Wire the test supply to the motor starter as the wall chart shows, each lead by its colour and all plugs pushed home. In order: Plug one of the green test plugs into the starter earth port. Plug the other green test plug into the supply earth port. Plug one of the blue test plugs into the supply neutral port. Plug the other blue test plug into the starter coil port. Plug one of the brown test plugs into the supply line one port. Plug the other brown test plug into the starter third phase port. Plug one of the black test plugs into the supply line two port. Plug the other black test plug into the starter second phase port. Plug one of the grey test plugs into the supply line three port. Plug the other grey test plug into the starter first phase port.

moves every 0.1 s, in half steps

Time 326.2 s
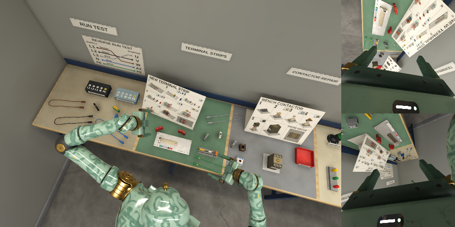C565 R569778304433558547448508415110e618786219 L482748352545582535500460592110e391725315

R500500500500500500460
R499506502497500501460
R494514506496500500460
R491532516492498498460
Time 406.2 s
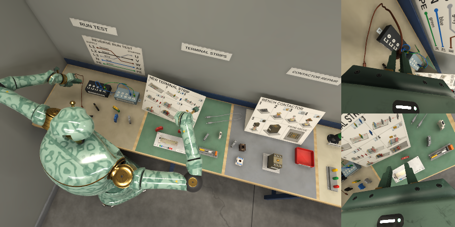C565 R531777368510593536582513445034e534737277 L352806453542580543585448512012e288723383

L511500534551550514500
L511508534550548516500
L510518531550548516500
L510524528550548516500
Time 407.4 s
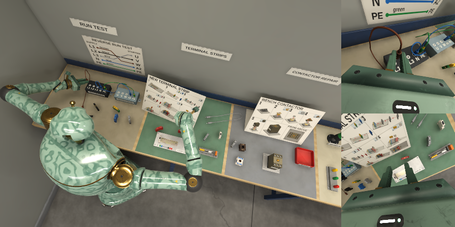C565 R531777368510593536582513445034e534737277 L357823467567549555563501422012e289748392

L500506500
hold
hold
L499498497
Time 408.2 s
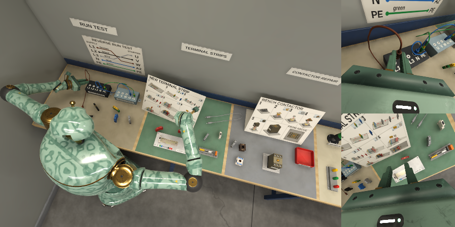C565 R531777368510593536582513445034e534737277 L357824467567550555563500422012e289748392

L498516499
L497520501
L497524501
L498524499
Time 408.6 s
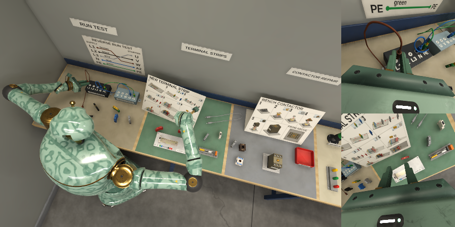C565 R531777368510593536582513445034e534737277 L357829467567550555563500422012e290750394

L498520499
L499518497
L500514500
L500508500
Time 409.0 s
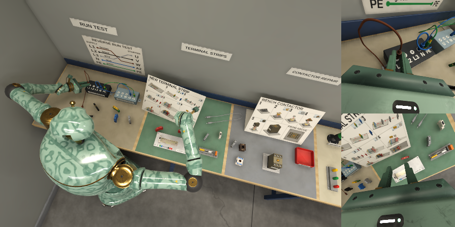C565 R531777368510593536582513445034e534737277 L357833467567549555563500422012e292751397

hold
hold
hold
L499514497
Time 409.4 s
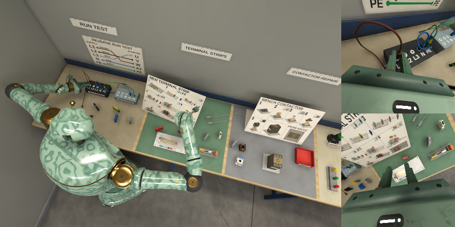C565 R531777368510593536582513445034e534737277 L357833467567549555563501422012e292751397

L499524497
L498530499
L498532499
L498532499
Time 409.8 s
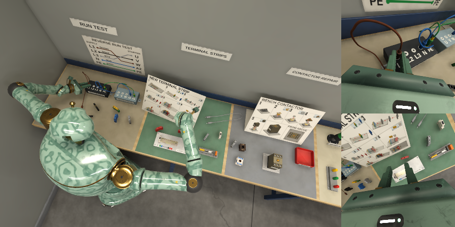C565 R531777367510593537582513445034e534737277 L357835467568547556563501422012e294752400

hold
L498516499
L498506499
hold
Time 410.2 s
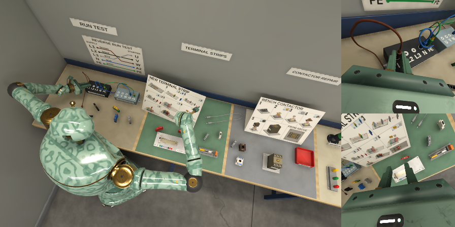C565 R531777368510593536582513445034e534737277 L357836467568549555563500422012e294752400

L499504497
hold
hold
L500500500500500500500
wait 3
